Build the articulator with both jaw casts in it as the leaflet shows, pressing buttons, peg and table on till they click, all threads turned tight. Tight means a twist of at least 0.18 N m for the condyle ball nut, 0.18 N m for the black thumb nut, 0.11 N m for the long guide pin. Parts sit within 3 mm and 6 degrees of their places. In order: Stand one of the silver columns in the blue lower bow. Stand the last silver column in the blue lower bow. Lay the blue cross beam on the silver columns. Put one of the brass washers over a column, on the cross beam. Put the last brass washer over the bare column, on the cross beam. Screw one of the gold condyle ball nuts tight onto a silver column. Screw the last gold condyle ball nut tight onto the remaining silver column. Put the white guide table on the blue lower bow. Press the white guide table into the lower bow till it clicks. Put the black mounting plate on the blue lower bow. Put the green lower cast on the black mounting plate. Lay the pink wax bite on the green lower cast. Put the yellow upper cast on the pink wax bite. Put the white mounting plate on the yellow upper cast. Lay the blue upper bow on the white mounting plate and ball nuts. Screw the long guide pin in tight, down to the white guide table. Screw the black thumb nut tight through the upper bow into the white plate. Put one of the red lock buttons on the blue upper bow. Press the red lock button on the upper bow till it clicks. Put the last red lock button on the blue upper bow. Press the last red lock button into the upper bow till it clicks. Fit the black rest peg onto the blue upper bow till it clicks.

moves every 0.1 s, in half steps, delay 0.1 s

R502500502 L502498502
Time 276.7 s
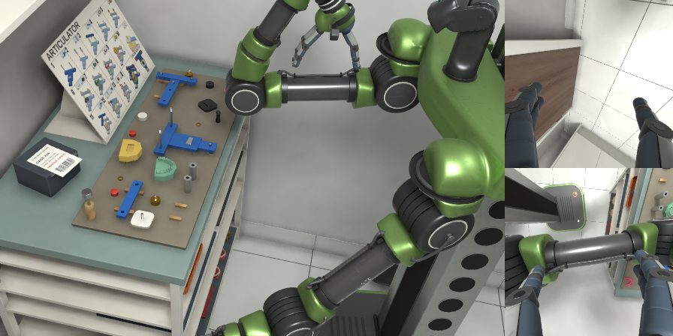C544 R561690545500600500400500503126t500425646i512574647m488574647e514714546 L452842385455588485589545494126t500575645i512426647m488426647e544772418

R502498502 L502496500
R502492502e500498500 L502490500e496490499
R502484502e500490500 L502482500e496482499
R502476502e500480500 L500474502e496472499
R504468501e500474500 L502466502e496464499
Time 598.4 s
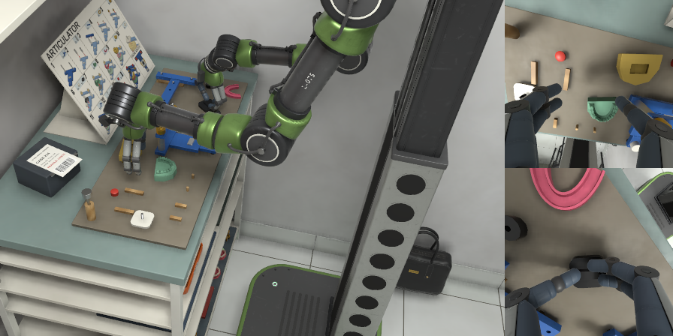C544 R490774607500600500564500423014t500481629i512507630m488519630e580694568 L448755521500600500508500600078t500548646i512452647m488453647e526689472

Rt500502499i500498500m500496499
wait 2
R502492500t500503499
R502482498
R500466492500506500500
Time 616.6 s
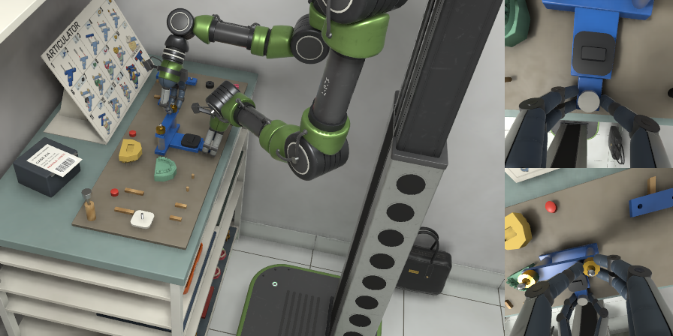C544 R464753574500600500537500593014t500485645i512515646m488517646e555691573 L494771555480598504523501597028t500522645i512478646m488477646e550694467

R502496498500528500500t500527485i500480491m500476489
R502496500500524500500t500529483i500477490m500474488
R502496500500518500500i500477489
R502496498500514500500
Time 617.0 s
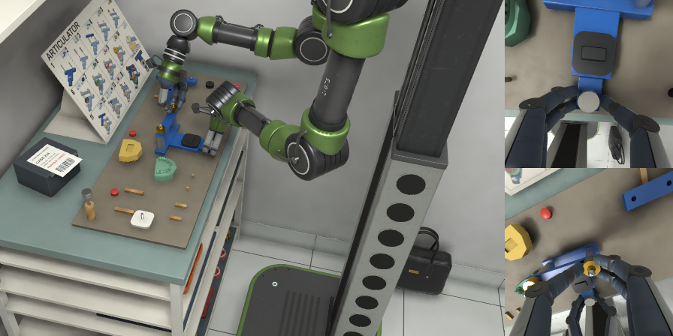C544 R464753574500600500549500587013t500486644i512515646m488517646e558692573 L494771555480598504523501597028t500522645i512477646m488477646e550694467

R502498498500498500500
hold
hold
hold
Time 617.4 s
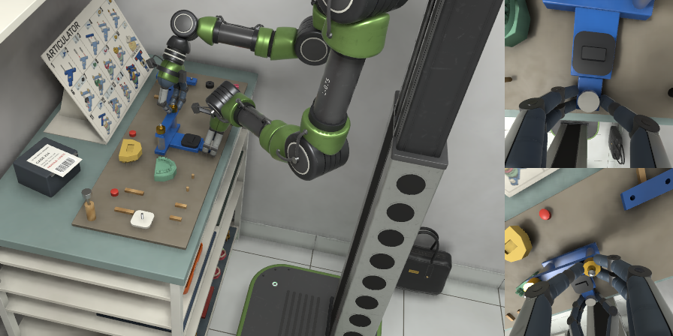C544 R464753574500600500549500587013t500486644i512515646m488517646e558692573 L494771555480598504523501597028t500522645i512477646m488477646e550694467

hold
Rt500523488i500481492m500478491 Lt500481493i500517495m500517494
Rt500509496i500493497m500491497 Lt500493498i500507498m500507498
Rt500499500i500501500m500501500 Lt500501500i500499500m500499500
Rt500498500i500502500m500502500 Lt500502500i500498500m500498500
Rt500497500i500503500m500503500 Lt500503500i500497500m500497500
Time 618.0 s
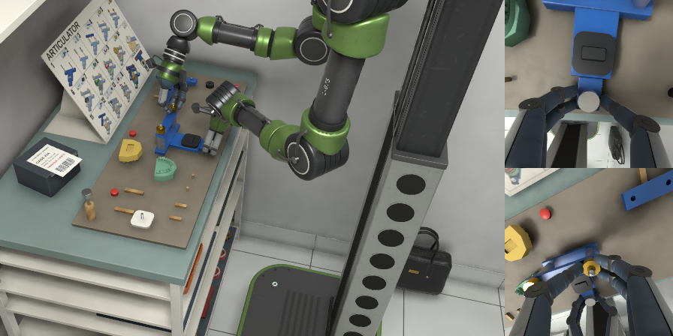C544 R464753574500600500549500587015t500484644i512516646m488518646e558692573 L494771555480598504523501597030t500523645i512476646m488476646e550694467

Rt500497500i500504500m500503500 Lt500504500i500496500m500496500
Rt500497500 L502500498t500512500i500489500m500489500
Lt500516500i500485500m500485500
Rt500499500m500500499
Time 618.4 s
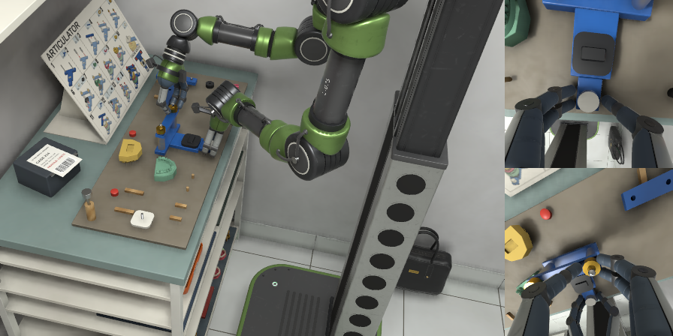C544 R464753574500600500549500587023t500481645i512520646m488522647e558692573 L494771555480598504522500597040t500529645i512471646m488471646e550694467

Rt500498500i500501500m500500499
Rt500497500m500501500 Lm500496500
Rt500497501m500501501
Ri500501501 Lt500503500i500497500m500497500
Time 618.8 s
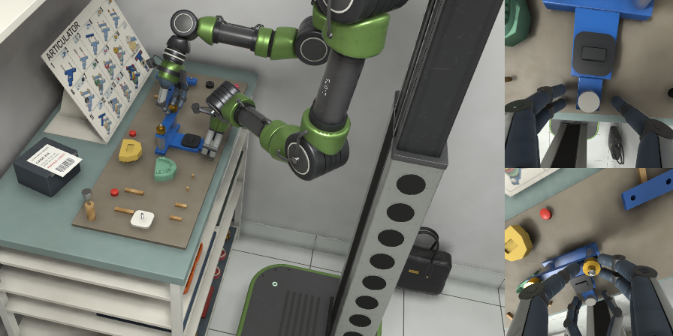C544 R464753574500600500549500587027t500478645i512521646m488522646e558692573 L494771555480598504522500597065t500542645i512459646m488459646e550694467

L490498490500500498500t500507500i500493500m500492500
R502496500 L477498480499498496500m500491500
R502482500 L463498471499496494500
R502466500 L454498465498494492500m500498500
R502450500 L451498461498494492500m500501500
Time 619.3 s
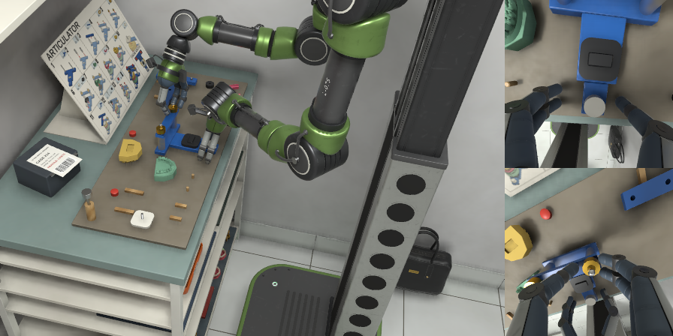C544 R464752574500600500549500587029t500477646i512522647m488523647e558692573 L491771552481598504522500598078t500548645i512453646m488452646e549694467

R504442501500496500500 L451498461498494492500
R513448512500480500500 L451500461498494492500
R524464526501458504500 L447498460498492492500t500495501
R540484543508430519500 L442498459498492492500t500494501
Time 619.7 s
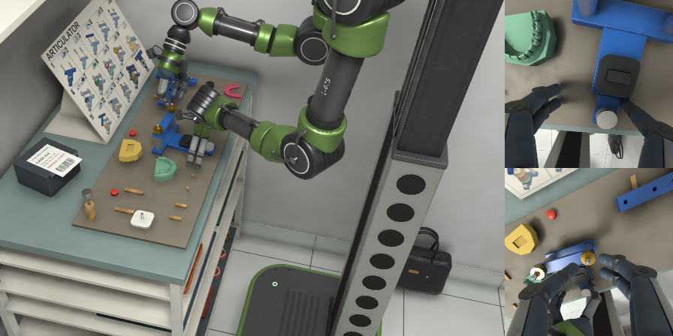C544 R465745575500600500547500588029t500477646i512522647m488523647e558692573 L484771547486599503519500598083t500553645i512453646m488452646e547694468

R551500559516410538500 L440498459498490492500
R561512565529394553500 L440500459498490492500t500493501
R567518566540386557500 L443500461498490492500t500492501
R567524566553380548500 L442500459498490492500t500492501
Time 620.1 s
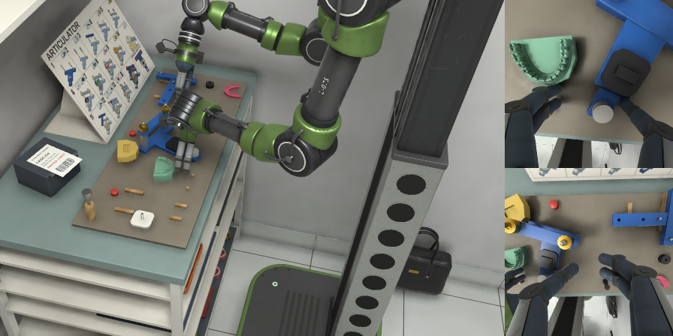C544 R471743583483598504506497600029t500477646i512522647m488523647e564693573 L477771541492600502516499599082t500552645i512453646m488452646e543693469

R564526564564376534500 L442500459498490492500t500492501
R561530565571376516500 L440498459496490493500
R561530565577376498500 L443498461496490493500
R559534565578376482500 L450498465497492495500
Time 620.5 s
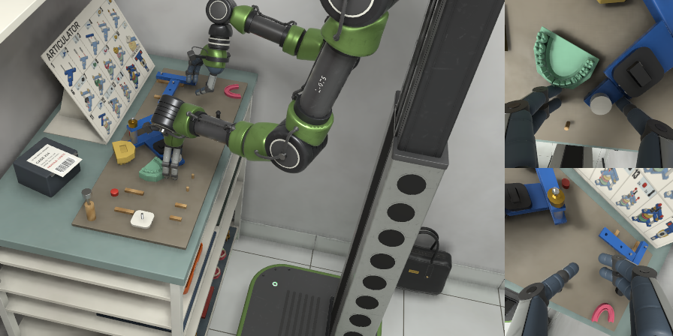C544 R481747595455588512449463578029t500477646i512522647m488523647e577694569 L469771534497600501512499599078t500548646i512453646m488452646e538692471

R559534567577378470500 L464500473499494496500t500498499i500500501m500504500
R559536569569378457500 L476498481t500501499i500501500m500512500
R558538572556380445500 L487498488t500498499i500503500m500503500
R551538569530386430500 Lt500492500i500507500m500503501
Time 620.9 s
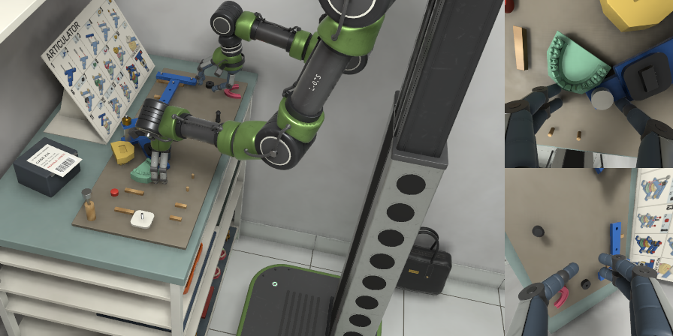C544 R490753606455587517413453511029t500477646i512522647m488523647e581694568 L462771530500600501509499600076t500548645i512453647m488456646e534691472

R544538566508394419500 Lt500486499i500510500m500504500
R539538561492408424500 Lt500485499i500509500m500506500
R539538557487420437500 Lt500484498i500511499m500510499
R534534546489438459500 Lt500484498i500511499m500510499
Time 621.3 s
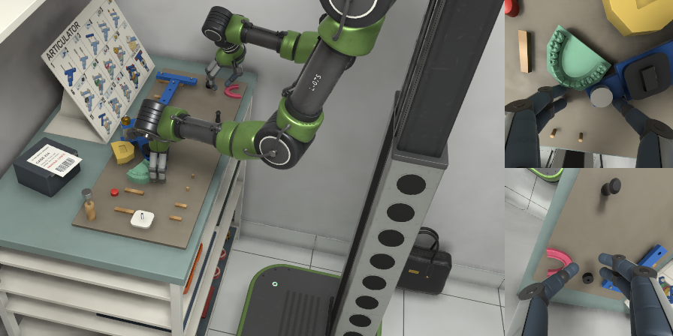C544 R498760616483598507413489452029t500477646i512522647m488523647e572694571 L462771529500600500509500600062t500541645i512461647m488462647e533691472

R528526535496454478500 Lt500485498i500511499m500510499
R520516518498472490500 Lt500502501i500497500m500497500
R510508508 Lt500507502i500494501
Lt500510502m500494501
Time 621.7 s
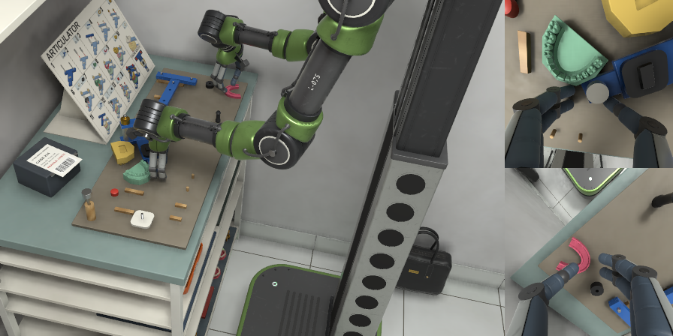C544 R503765623500600500429500429029t500477646i512522647m488523647e568694574 L461771529500600500509500600041t500530644i512472646m488471646e533691472

L500500500t500505501
Lt500501500
R502498500 Lt500499500
R502496498t500497500i500503500m500503500 L502496500
